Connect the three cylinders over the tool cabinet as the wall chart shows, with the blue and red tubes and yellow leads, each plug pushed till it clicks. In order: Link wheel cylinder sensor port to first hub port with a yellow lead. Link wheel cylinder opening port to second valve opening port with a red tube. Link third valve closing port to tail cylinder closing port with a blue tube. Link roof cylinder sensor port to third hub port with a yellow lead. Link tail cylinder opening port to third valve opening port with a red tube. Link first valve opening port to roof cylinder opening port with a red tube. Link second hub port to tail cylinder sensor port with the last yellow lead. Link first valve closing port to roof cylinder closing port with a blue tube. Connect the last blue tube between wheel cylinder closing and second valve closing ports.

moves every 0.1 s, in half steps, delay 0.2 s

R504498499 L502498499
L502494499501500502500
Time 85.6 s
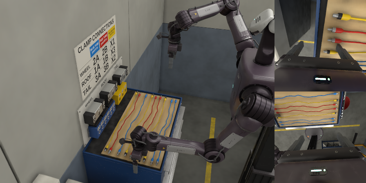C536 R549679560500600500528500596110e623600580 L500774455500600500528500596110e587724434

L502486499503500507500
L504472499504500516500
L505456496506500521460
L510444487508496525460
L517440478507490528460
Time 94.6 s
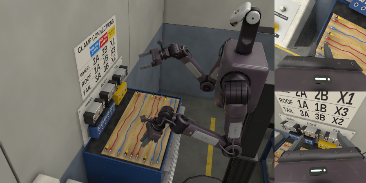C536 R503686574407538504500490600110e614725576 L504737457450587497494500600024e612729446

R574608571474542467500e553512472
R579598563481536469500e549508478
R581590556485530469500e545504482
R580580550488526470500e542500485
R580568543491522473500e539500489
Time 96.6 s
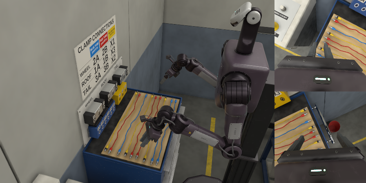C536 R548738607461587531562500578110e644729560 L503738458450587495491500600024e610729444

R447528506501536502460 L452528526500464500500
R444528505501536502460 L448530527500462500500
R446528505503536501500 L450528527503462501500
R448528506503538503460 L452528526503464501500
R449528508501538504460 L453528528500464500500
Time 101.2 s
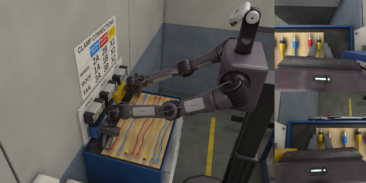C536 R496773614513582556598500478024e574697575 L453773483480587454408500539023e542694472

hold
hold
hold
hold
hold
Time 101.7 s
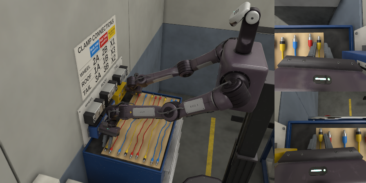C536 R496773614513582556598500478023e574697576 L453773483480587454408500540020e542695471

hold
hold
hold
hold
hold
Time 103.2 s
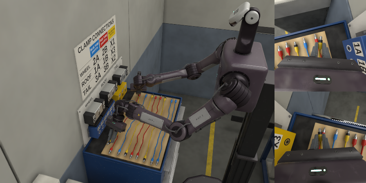C536 R501765605497582557600500506012e590709587 L462760484468586461422500563012e551710452

R547474434499462498500 L567434501499536498500
R540476434499462498500 L562436503497536499500
R526480442500464500500 L546440507498536501500
R510484449500462500500 L524446512500538500500
R490490454500462500500 L501452519501538497500
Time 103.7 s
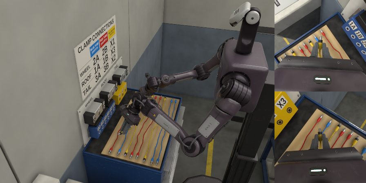C536 R512758587477582552591500540012e607715594 L479743484457586474448500586012e564717437

R480494461500462500500 L486456523499536498500
R474496463500462500500 L480456525500536500500
R474496463500462500500 L480456525501538502500
R476494462498462501500e495504487 L482456525501538502500
R473492466498462501500e490504487 L479456523500536500500
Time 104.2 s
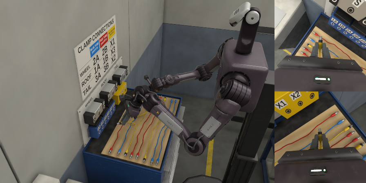C536 R507756575460582541571499570012e610716594 L477731490451587491482500598012e568721442

R464494474500462500500e485504484 L470462523500536500500
R449498486500464500500e477500481 L460476525500536500500
R430500502500466500500e460490482 L443494525500532500500
R418504516500472500500 L436510524501528502500
R420506521498480501500 L443520519501520502500
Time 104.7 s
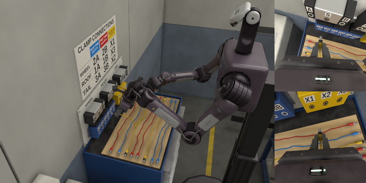C536 R496755569448582525542499591012e607717591 L468722497451587508516500599012e566720458

R437506519498488501500 L455522512501512502500
R462502513 L474516506
R481500507501498502500 L490508502
hold
hold
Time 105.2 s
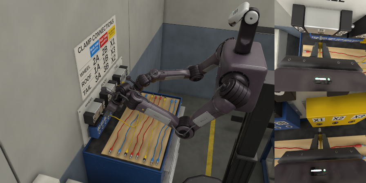C536 R478757573446582517530500595012e596712588 L455727501452587515530500595012e559715463

hold
hold
L502500499
hold
L502500499
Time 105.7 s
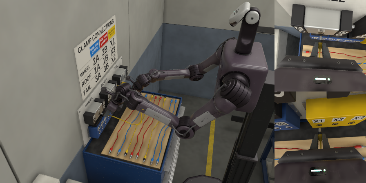C536 R478757574445582517529500596012e595712588 L455727501452586515529500596012e559715463

L501500502
hold
hold
hold
hold
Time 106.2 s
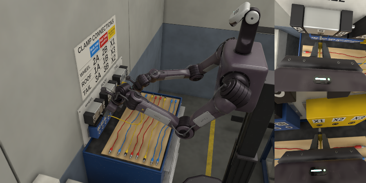C536 R478757574445582517529500596012e595712588 L454728501452586515529500596012e559715463

R500496500 L502498499
R496496501 L497496499
R494498502 L493494499
R492500501 L494494500
R492500501 L494498502
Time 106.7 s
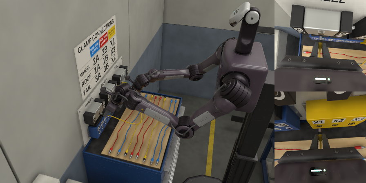C536 R477757574445582517529500596012e594711587 L454727501452586515529500596012e558714463

R494500502 L494502502
R494500502 L494502502
R494498502 L494498502
R493496503 L492498501
R491494504501500502500 L488496503
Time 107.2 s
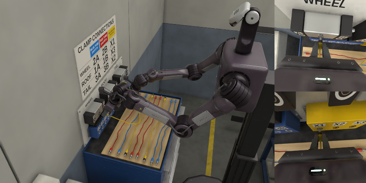C536 R475758575445582517529500596012e592710587 L452727502452586515529500596012e556713463

R487492505501500504500 L486496503501500502500
R485492506 L486496503500500504500
R483492505500502506500 L483496505500500506500
R481492506 L479496506502500506500
R477492507 L477496507
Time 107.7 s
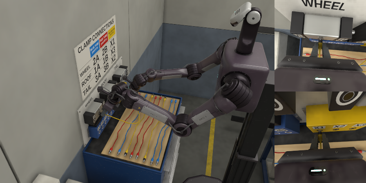C536 R473758575446582517529499596012e590709586 L450727502452587514530501596012e554711463

R475492508 L479496506502500506500
R479492506 L479496506
hold
hold
R491494504501500504500 L488498503501500502500
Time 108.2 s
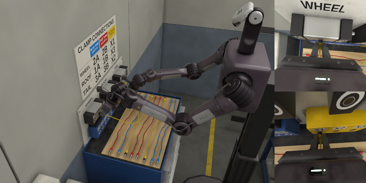C536 R472758575445582517530500596013e588708585 L449727503452587514530501595012e553710464

R501496502501500502511 L497498499500500500511
R503498501500502500500 L500498500
L500500500499500503500
R501498502501500502500
hold
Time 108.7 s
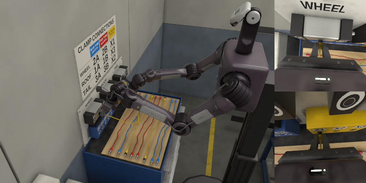C536 R472758575446582517530499595013e589708585 L449727503453587514530501595013e553710464

hold
R508494499 L510494498
R516492496 L516492496
R523492493 L521490494
R540490488500504500500 L539486489500496500500
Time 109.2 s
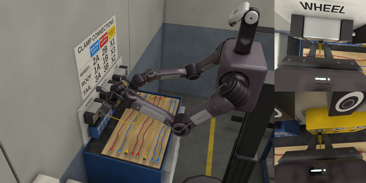C536 R472757576446582518530499595024e589709586 L449727502453587514530501595023e554711463

R558484483500508500500 L557484481500492500500
R578484479500516500500 L577486471500486500500
R591486479500522500500 L587488465500480500500
R586494485500526500500 L581500465500474500500
R574498496500530500500 L567514469500470500500
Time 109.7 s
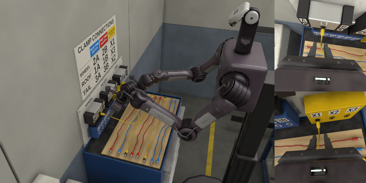C536 R487754572447582522538500592024e599715588 L463724497452587510522501597023e562717461

R554504511500532500500 L548530470500466500500
R539506523500534500500 L533542474500464500500
R535506527502534499500 L527546476499464498500
R535506527502532499500 L529544475500464500500
R535504527500532500500 L531544475500462500500
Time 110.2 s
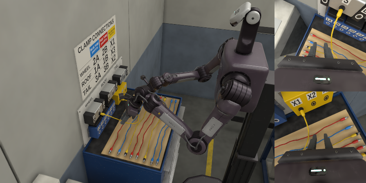C536 R503754574455582536563500577024e609717592 L478731489450586495492501600023e571723446

R537504528500534500500 L531544475500462500500
R536506526500534500500 L529544475500464500500
R531506529500534500500 L527544476500464500500
R522508532500534500500 L521540477500464500500
R510508535500534500500 L517538478500464500500
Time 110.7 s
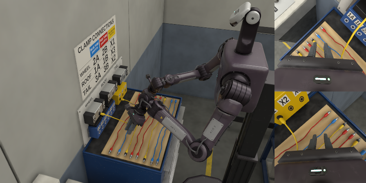C536 R512756581469582549584500554024e610716595 L485744483455586478458501591023e571720433

R496510538500536500500 L511536478500464500500
R486512540500536500500 L506534478500464500500
R480514541500536500500 L504532477500462500500
R480512541500536500500 L504532477500462500500
R480512542500536500500 L504532479500464500500
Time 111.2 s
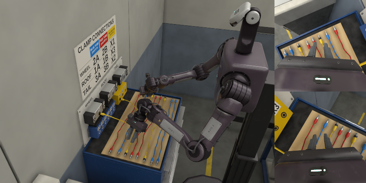C536 R511760591487582556597500523024e605715593 L488754476465586464429501570023e568718430

R482512542501536502500 L501530480501466502500
R483510537501532502500 L488526487501466502500
R485508532500528500500 L473522496500468500500
R488508529500524500500 L445514509500472500500
R490506523501518502500 L422508521500476500500
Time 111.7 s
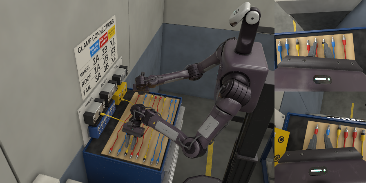C536 R505763602506582557599500490024e593710587 L486763472479586454409500542023e564717434

R492504518501514502500 L414504528500480500500
R497502514498514501500 L419500528501482502500
R500500511498510501500 L440498522501486502500
R502500506500506500500 L464496512501492502500
L484496504
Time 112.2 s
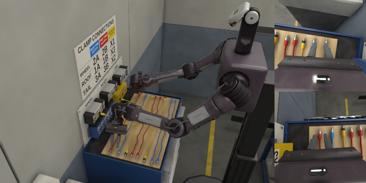C536 R502765608515582555596500473024e585706583 L465766477490586450402501522023e549708456

R502496499
R502498499
R502498499
R503500501
R503510503 L499498496503506497500
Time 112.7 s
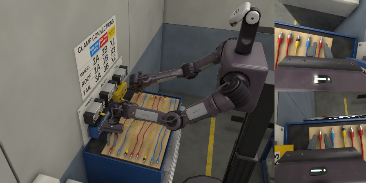C536 R502765608516582555596500472024e583705582 L461766479489586450402499520023e545702463

R505520507 L498500494503512497500
R504514505 L498504490503516497500
R502504499501500502500 L498504490503516497500
R503498497 L501508493501510497500
L503510497
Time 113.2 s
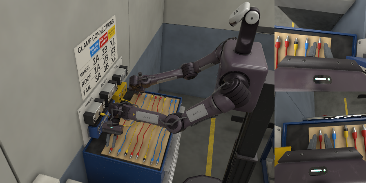C536 R502769610516582555596500472024e583705581 L460767478485587453405500530023e546704460

R504508500 L504516500
R504518500 L504520500500500500500
R504520500 L504522500
R503516501 L504518499
R502510499
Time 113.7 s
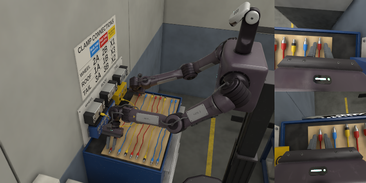C536 R502772609516582555596500472024e582705580 L460772477484587453406501533023e547705461

R504504499 Le494492500
L504502499
R504504499500500500477 L504502499500500500476
hold
hold
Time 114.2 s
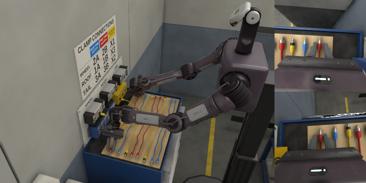C536 R502773610516582556596500472023e581704579 L460773477484587453406500533023e547704461

hold
hold
hold
L502500499
R500498500498496501500 L503496501499504498500
R499490496498490501500 L503486503500510500500
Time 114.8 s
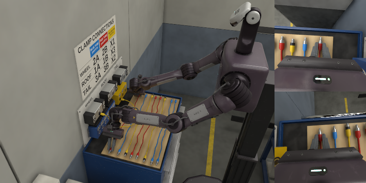C536 R502773609516581556596500472012e581704578 L460773477484587453406500533013e547704461

R500476485499480503500 L507470506500518500500
R508464471501474502500 L515456509500526500500
R518464449501468504500 L530448511501532502500
R526470431500466506500 L544448513501534502500
R531476421501464508500 L550448512500534500500
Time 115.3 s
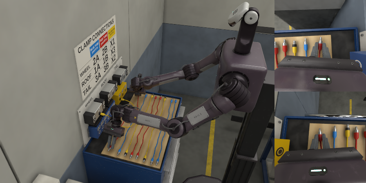C536 R502769606508582557599501485012e587708583 L461768479478587456411501545012e550708455

R527476418500464506500 L548450513499534498500
R527480418499464507500 L546452514500536500500
R525480419499466507500 L549452515500536500500
R527480418499466507500 L551450514500534500500
R529478417497464508500 L551448514500534500500
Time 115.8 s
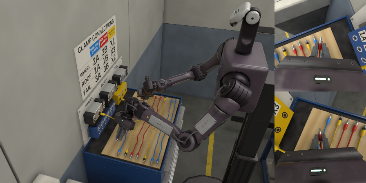C536 R509762585483582555598508519012e602714591 L473754483464587466431500572012e560716441

R531478416496464506500 L550450512500536500500
R527478418496464506500 L546450514500536500500
R516482418496464506500 L536454520499536498500
R506484418494464507500 L521456526499534498500
R490486418492464507500 L503460533500534500500
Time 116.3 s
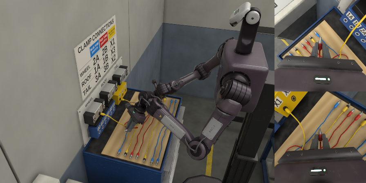C536 R516756562460581543585515550012e608715596 L486741487455587480459499591012e571721436

R481492415492464507500 L488460539501536502500
R475492415492464507500e486506476 L480462541501536502500
R473490416492464507500e485506474 L480462541500534500500
R473490418491464506500 L479462543500534500500
R473494418491464506500 L479462543501534502500
